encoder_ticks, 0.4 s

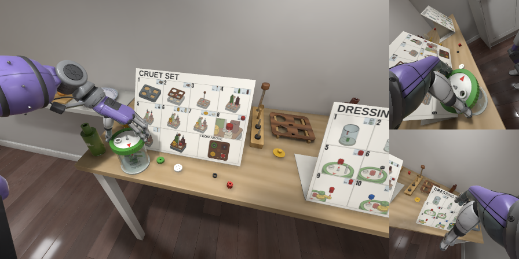R joints 4 135 31 116 111 -58 48, 415 -223 1326, 0 0 -100, 100 0 0, 96, tips 15 -12 123, 21 106 124, 4 106 125, -13 107 122. L joints 78 92 -80 95 126 -62 -74, 351 420 1028, 0 1 -100, -44 90 1, 96, tips 23 10 124, 20 -107 124, 2 -105 125, -13 -99 123. Torso joints 522. Base. Head 28 42. Camera 98 38 1425, 66 35 -67, 47 -88 0
2097,3581,2396,3362,3311,1386,2591,96,15,-12,123,21,106,124,4,106,125,-13,107,122,2937,3095,1132,3128,3481,1348,1200,96,23,10,124,20,-107,124,2,-105,125,-13,-99,123,522,0,0,2048,2367,2526

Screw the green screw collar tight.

2098,3582,2397,3362,3312,1385,2591,96,15,-12,123,21,106,124,4,106,125,-13,107,122,2928,3114,1131,3154,3470,1397,1261,86,20,-36,126,20,-80,128,4,-91,127,-12,-95,122,522,0,0,2048,2366,2524
